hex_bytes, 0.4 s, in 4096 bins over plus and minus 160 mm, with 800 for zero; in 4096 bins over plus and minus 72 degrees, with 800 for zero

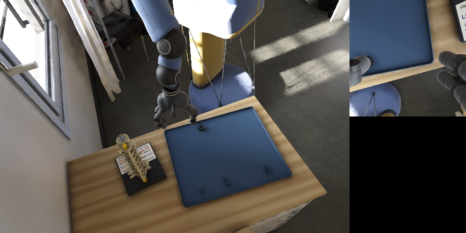R -84 789 540, -1 100 -2, -100 -1 2, 95, tips 0 -64 177, 15 52 178, -15 55 178. Base. Camera 935, -9 81 58, 99 11 0

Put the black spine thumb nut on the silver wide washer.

6B258F98A80A7F4800952800890800800746800800743800800800800
